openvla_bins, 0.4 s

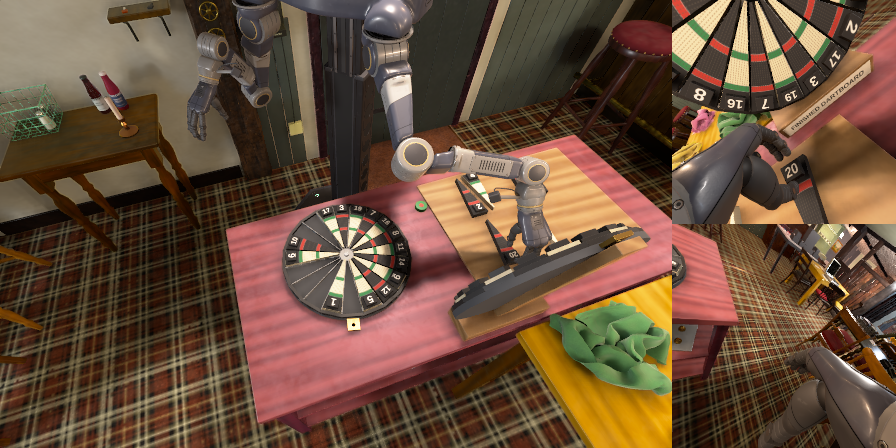R -402 -321 1100, 3 58 82, -50 72 -49, 96, tips 15 -12 123, 21 106 124, 4 106 125, -13 107 122, -28 104 102. L 510 77 947, 2 57 82, -26 -79 56, 37, tips 15 -21 124, 23 -72 126, 6 -73 126, -10 -40 66, -21 -39 59. Base. Camera 887, -3 -58 -82

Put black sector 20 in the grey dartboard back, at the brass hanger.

128 128 128 128 128 128 255 128 128 128 128 128 128 128 128 128 128 128 128 128 128 128 128 134 137 128 128 128 98 128 128 128 128 128 128 128 128 128 128 128 128 128 128 128 128 128 128
